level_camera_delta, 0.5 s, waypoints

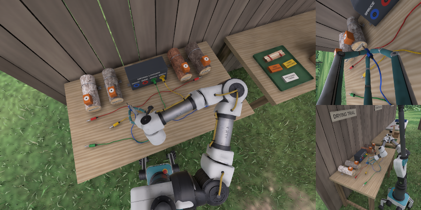R -165 753 263, -53 59 61, 39 81 -44, 14, tips 0 -11 199, 13 5 199, -14 5 199. Base. Camera 848, 0 93 36, 100 0 0

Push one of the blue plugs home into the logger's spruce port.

R541524599501535501486t500501499i493499498m508499498 B500500500
